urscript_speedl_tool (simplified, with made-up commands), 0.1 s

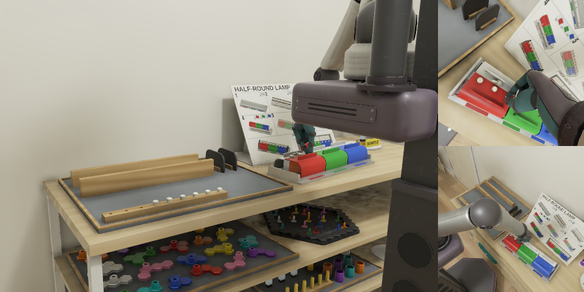R 290 293 1262, 20 94 -27, -60 33 72, 0, tips 15 39 124, 17 51 125, 7 43 69, -10 41 61, -22 39 55. Base. Camera 369, 0 22 98, 100 -1 0

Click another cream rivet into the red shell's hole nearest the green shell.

speedl(in_tool([0.000, 0.000, 0.000, 0.00, 0.00, 0.00]), a=5)
rq_move(254)
set_thumb([0.003, 0.011, -0.007])
set_index([0.000, 0.000, 0.000])
set_middle([0.000, 0.000, 0.000])
set_ring([0.000, 0.000, 0.000])
set_little([0.000, 0.000, 0.000])
set_base([0.000, 0.000, 0.00])
